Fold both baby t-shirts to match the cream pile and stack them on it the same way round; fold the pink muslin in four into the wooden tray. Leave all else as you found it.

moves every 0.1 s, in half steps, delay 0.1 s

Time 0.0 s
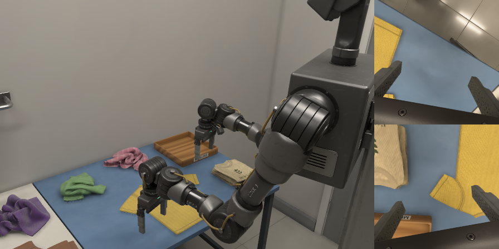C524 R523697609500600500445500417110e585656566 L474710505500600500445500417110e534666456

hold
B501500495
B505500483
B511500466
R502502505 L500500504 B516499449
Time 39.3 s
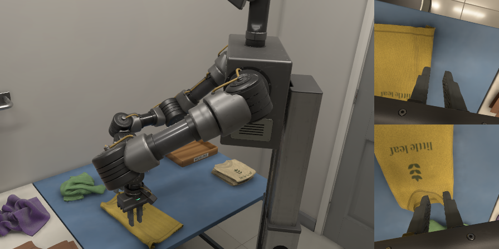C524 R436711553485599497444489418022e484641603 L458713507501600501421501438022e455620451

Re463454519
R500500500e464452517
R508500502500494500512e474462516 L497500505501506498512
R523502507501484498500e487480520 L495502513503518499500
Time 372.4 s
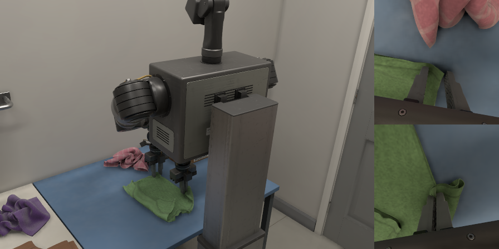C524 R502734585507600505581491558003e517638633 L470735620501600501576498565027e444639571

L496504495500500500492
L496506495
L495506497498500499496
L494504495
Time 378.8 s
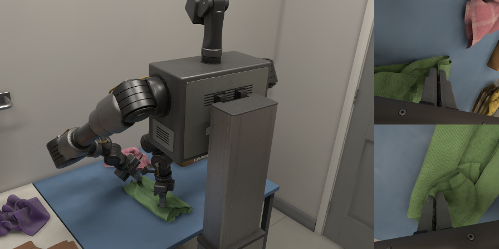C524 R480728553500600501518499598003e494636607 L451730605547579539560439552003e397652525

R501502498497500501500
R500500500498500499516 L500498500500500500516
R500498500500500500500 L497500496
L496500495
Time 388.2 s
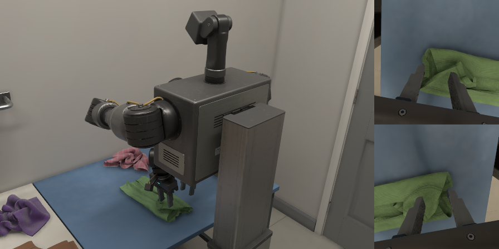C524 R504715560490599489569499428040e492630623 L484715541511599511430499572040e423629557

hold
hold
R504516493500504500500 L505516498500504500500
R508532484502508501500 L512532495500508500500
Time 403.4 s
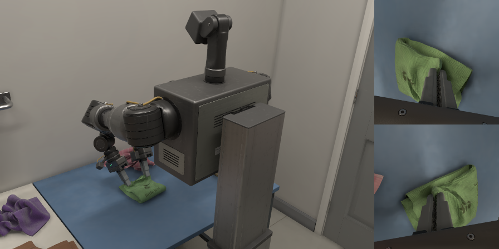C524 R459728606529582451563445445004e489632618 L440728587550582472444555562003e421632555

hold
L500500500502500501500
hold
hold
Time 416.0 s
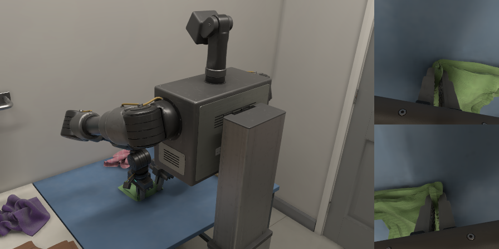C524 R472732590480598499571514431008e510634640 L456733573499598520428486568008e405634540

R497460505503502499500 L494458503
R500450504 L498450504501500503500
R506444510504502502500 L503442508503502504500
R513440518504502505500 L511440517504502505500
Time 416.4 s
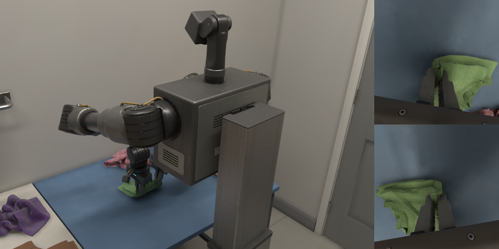C524 R472723592480598501570515430008e509627641 L455723574498598521428484568008e404628542

R521446524504504505500e510452519 L518446525504502505500e520454535
R529454531504504502500 L526456532503504504500
R540470536502504501500 L536468539
R548482538500504500500 L545482544500504500500
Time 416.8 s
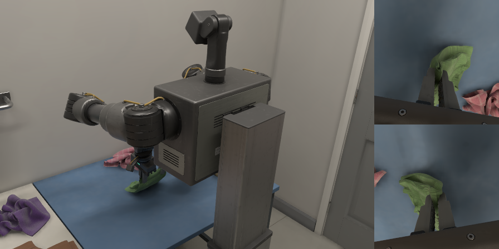C524 R477714597477597504568519429008e513618646 L460714580497597524430481569008e409620549

R558490545499504497500 L555490551499504497500
R563492553500504496500 L562492554499504497500
R563494553 L562494554499504497500e556494540
R562496550501504498500 L561496552501504498500
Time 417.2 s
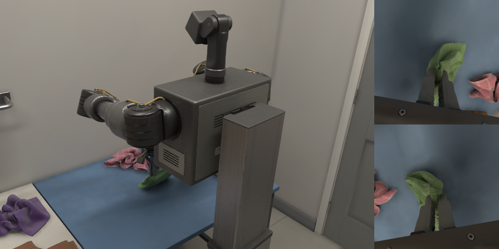C524 R489712607479598504566517427008e528616654 L471712590499597523432483571008e419620557

R558496545501504498500e576490528 L556496549
R554498544502504496500e569488524 L552498543503502499500
R549498541e569490520 L547498540502502496500
R544500536501502498500e568494517 L543500538502502496500
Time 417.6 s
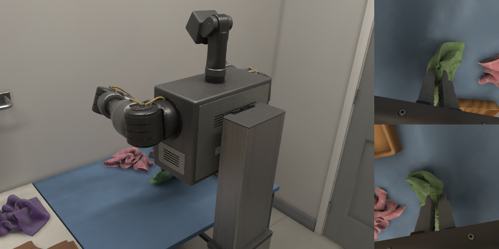C524 R500711616481598505565517426008e542615659 L482712600500597524433483572008e430620563

R538500531e559494512 L537498533
R531500523 L530498525502502501500
R518500514 L518498514
R506498505
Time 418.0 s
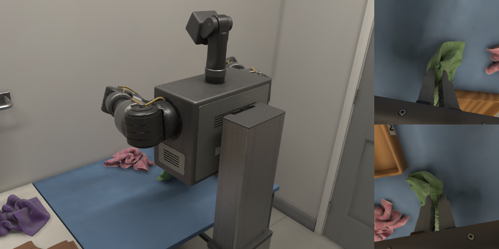C524 R507711621481598506565517426008e553614661 L488711605501597524433482572008e436620565

R498500499501502498500
R498500499
hold
hold
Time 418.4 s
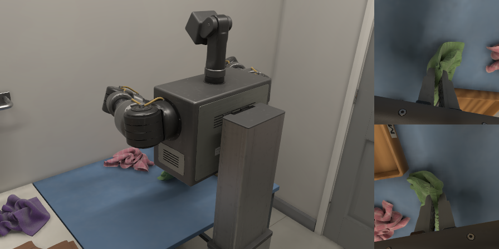C524 R507711621482598506564517425008e552614661 L488711605501597525433482572008e437620565

hold
hold
hold
hold
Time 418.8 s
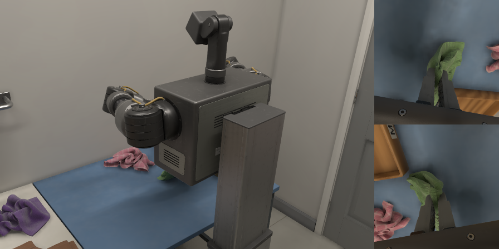C524 R507711621482598506564517425008e552614661 L488711605501597525433482572008e437620565

R498500499 L498500499
L498500499 B500500499
R498500499 L498500499 B500500498
R497498501 L498500499 B499500497
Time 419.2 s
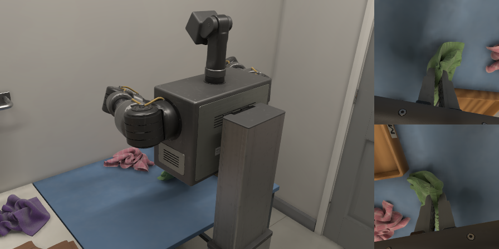C524 R507711621482598506564517425008e552614661 L488711605501597525433482573008e436620565

R496498500500498500500 L496500500 B499500496
R494500499 L494500499500498500500 B499500494
R494500499 L494500499 B499500493
R491500500500498500500 L492500498 B499500492
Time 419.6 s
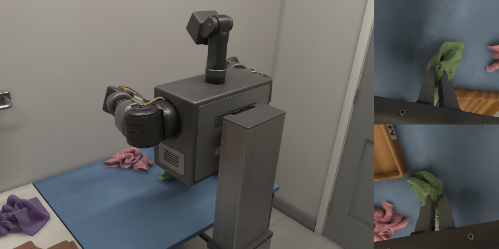C524 R508711621482598506564517425008e554614660 L489711605501597525434482573008e437620566

R488498501 L489500499500498500500 B499500491
R485500499500496500500 L486500497500496500500 B499500490
R484500501 L486500497 B498500488
R482500500502496501500 L484498496500496500500 B498500488
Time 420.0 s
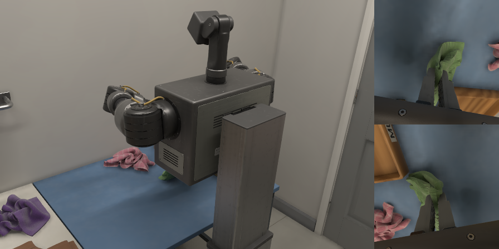C524 R508711621482598506563516424008e556613659 L490712606501597525435482574008e437620568

R480500499502496501500 L484498496500496500500 B498500487
R479500498500494500500 L479500496500494500500 B498500486
R475500501 L478500495500494500500 B497500484
R473498500500496500500 L478500495500494500500 B497500484
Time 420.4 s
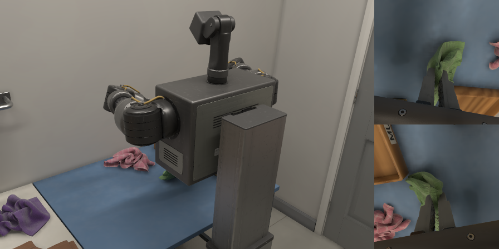C524 R509711622482598507563517424008e559614656 L490712606502597525435482574008e437620570

R471498499500494500500 L476500494500494500500 B497500483
R471500499500492500500 L471500494500494500500 B498500482
R469500500500492500500 L471500494500494500500 B497500481
R467500499500494500500 L471500494500494500500 B497500480
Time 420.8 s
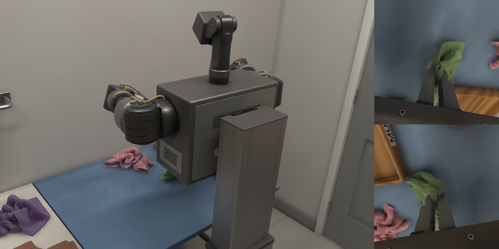C524 R510711622482598507563517424008e563613653 L491711606502597525436482574008e436620572

R466500500500494500500 L470500493500492500500 B497500479
R465498498499492502500 L470498493500492500500 B497500478
R462500499501492503500 L467500494500492500500 B496500477
R462500499502492501500 L467500494500492500500e475492492 B496500477
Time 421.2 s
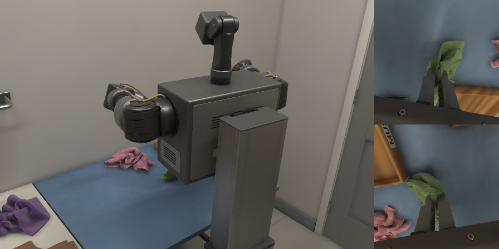C524 R511711622481598507562517423008e567614649 L492711607502597525436482575008e436620575

R461500498500492500500 L464500491500490500500 B497500477
R458498499500490500500e462490496 L462498491500490500500 B497500477
R457500500500490500500e462492496 L462500491500490500500 B496500476
R457498500500490500500 L461500493500490500500 B496500475
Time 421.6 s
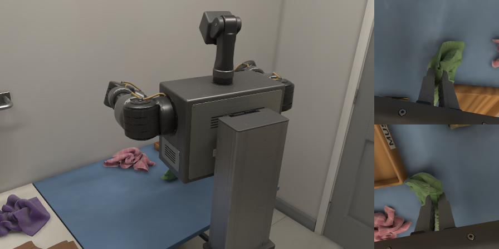C524 R511711622481598507562517423008e570613645 L492711607503597525436483575008e436619578

R456500498500490500500 L462500491499490502500 B496500475
R456498498500490500500 L463498492499490502500 B496500475
R454500499500490500500 L462500491500490500500 B496500474
R454500499500490500500 L459500492500490500500 B496500474
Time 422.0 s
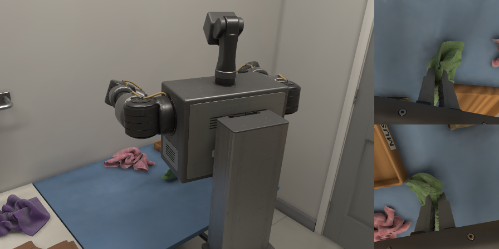C524 R512711622482598507562517423008e573613639 L493711607502597525436482575008e436619582

R454500499500490500500 L457500491500490500500 B496500474
R454500499500490500500 L460500491500490500500 B496500474
R454498499502490501500 L460500491500490500500 B496500473
R454500499502490501500 L459500492500490500500e470492489 B496500473
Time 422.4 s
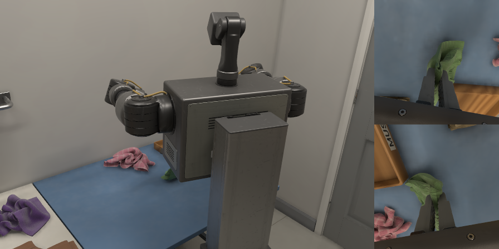C524 R512711622482598507562517423008e576614634 L493712607502597525436482575008e436619585

R454500499500490500500 L457500491500490500500 B496500473
R452500498500490500500 L457498491500488500500 B496500474
R452498498500490500500 L456500489500488500500 B496500474
R452498498500490500500 L458500490500490500500 B496500474
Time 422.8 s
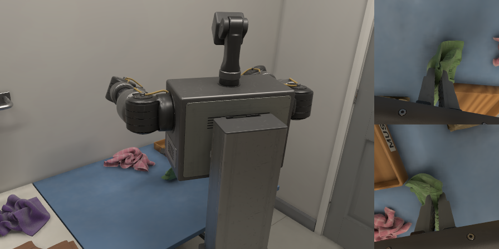C524 R512711622482598507561517423008e577614627 L493711607502597525436482575008e436618589

R454498499500490500500e453494491 L458500490500490500500 B496500474
R454500499500490500500 L459500492499490502500 B496500474
R454500499502490501500 L460500491499490502500 B496500476
R454500499502490501500 L460500491500490500500 B496500476
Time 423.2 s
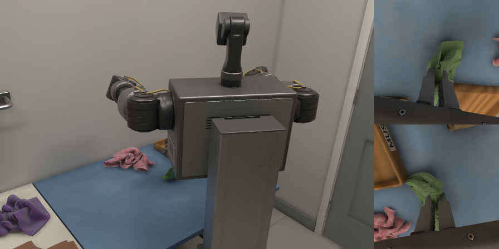C524 R512711622482598507561517423008e578614621 L492711607502597525437482575008e436618592

R454500499500490500500 L460500491500490500500 B497500476
R456498498500490500500 L460500491500490500500 B497500476
R458500499500490500500 L461500493500490500500 B497500477
R458500499500490500500 L463500492500490500500 B496500478
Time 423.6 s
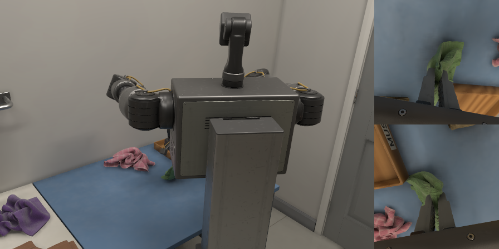C524 R511711622482598507562517423008e578614615 L492712607502597525436482575008e436618595

R458498499500490500500 L464500491500490500500e473492491 B496500478
R459498497502492501500 L464500491500490500500 B497500479
R461498498502492501500 L464498491500492500500 B497500480
R461500498500492500500 L467498494500492500500 B497500481
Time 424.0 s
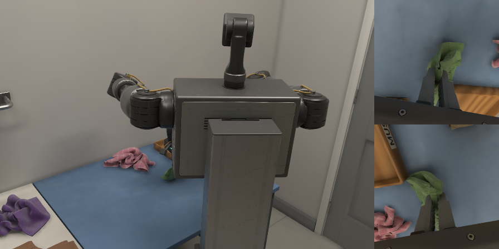C524 R511711622482598507562517423008e577615609 L492711606502597525436482575008e436617597

R462500499500492500500 L467500494499492502500 B497500481
R465500498500492500500 L471500492499492502500 B498500483
R468500497500492500500 L471500492500492500500 B497500483
R470500498500494500500 L471500494500492500500 B497500484
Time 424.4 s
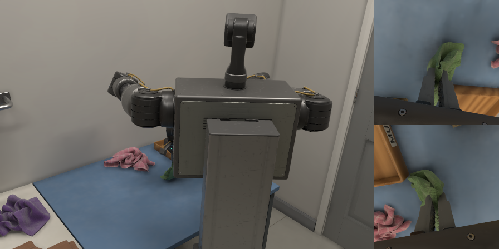C524 R510711622482598507563517424008e576615604 L491711606502597525435482574008e436617599

R470500498500494500500 L472500492500494500500 B498500485
R470500498500494500500 L475500492500494500500 B498500487
R473500500500494500500 L476500494500494500500 B498500488
R474500498502494501500 L478500495500494500500 B498500488
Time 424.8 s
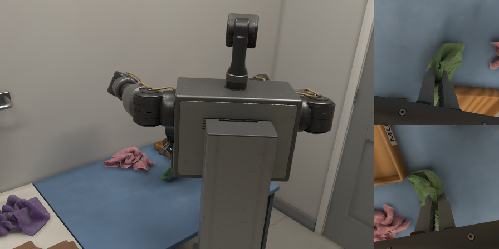C524 R509711622482598506563517424008e574616600 L490712606502597525435483574008e436617600

R477498497502494501500 L480498494500494500500 B499500489
R479500496 L482500495 B499500491
R481500497500496500500 L482500495500496500500 B499500492
R482500500 L482500495500496500500 B499500493
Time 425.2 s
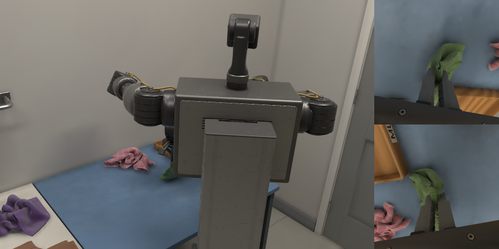C524 R508711621482598507564517425008e573616597 L490711606502597525434483573008e435617601

R485498499500496500500e482496495 L487500495500496500500 B499500494
R488500498e482492495 L489500494 B499500496
R489500499500498500500e487498495 L491500495500498500500 B499500497
R490500497500498500500e488502496 L493498496 B499500498
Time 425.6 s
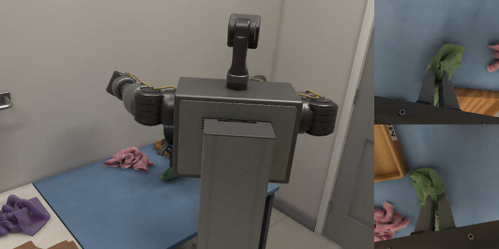C524 R507711621482598507564517425008e571615595 L489712605502597525434483573008e434617601

R494500499e495502497 L495500497500498500500
R496498500 L496500498
L496500498
R498500499500498500500 L496498498
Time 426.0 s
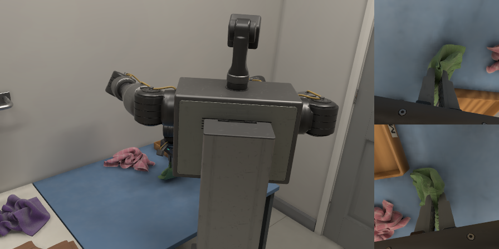C524 R506711621482598506564517425008e570615594 L488712605502597525433483572008e434617601

hold
L500500500
hold
hold
hold
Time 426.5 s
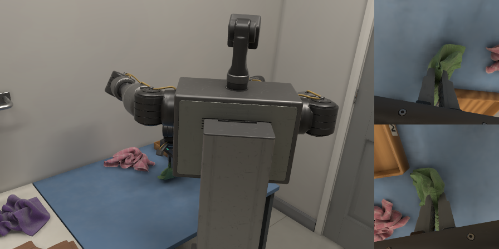C524 R506711621482598506565517426008e569615594 L488712605502597525433483572008e433617601

hold
R514494512 L513494514
R529490526501502498500 L528490528501502498500
R543486543 L544486541
R549486548501504498500 L550484546499502497500
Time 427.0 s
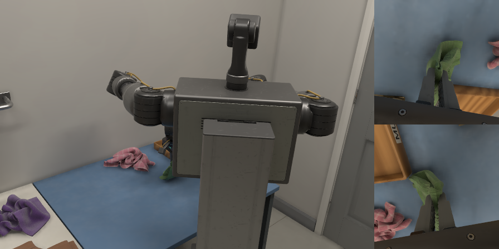C524 R511710625482598507565517426008e572614595 L492710609503597525434483573008e437616602

R555482551501504498500 L555482551500504496500
R558482550500504496500 L555482551
R558482550501502494500 L557482552503502495500
R560482554503502495500 L560480554503502495500
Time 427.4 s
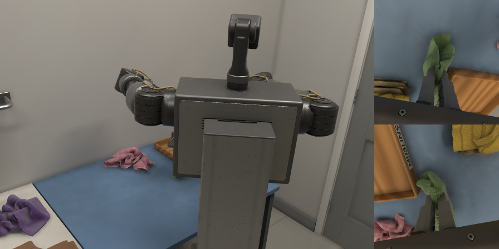C524 R522706635485599507564515424008e577611597 L503707620506597525435485574008e444614605

R562482554503502495500 L562482554504504493500e541486512
R566482555504504493500 L564482555504504493500
R566482555504502493500 L564480555504502493500
R563482553504502493500 L561480552503502495500
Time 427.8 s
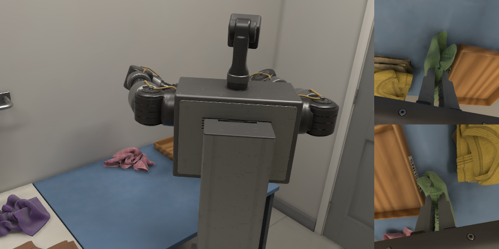C524 R535703646489599510563514424008e581609598 L516703631511596527435486575008e453612608

R562480550504502493500 L562480550504502493500
R561480547504502493500 L561480547504502493500
R556480540501500494500 L556480540503500495500
R548480529500500496500 L548478529502500496500
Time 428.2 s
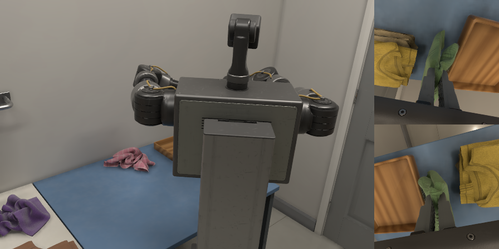C524 R547699656494599511563513424008e583607598 L528699640515595528436487575008e462611609

R537478512 L537478512
R529480497 L527478496501500498500
R521482486 L522480484
R520484483 L518484482
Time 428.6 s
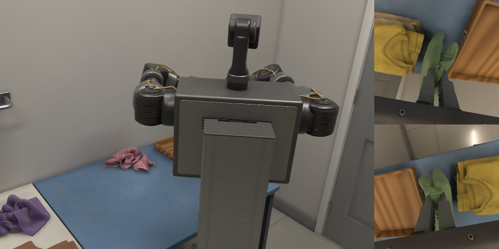C524 R553695656495599511563512424008e589604600 L534695641516594529435488575008e467609610

R513490489 L512492490
hold
L500500500
hold
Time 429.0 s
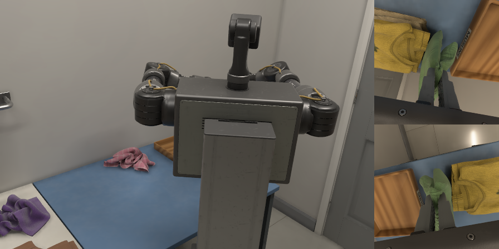C524 R555694655495599512563512424008e592602600 L536694640516594529435488575008e468609610

hold
hold
hold
hold
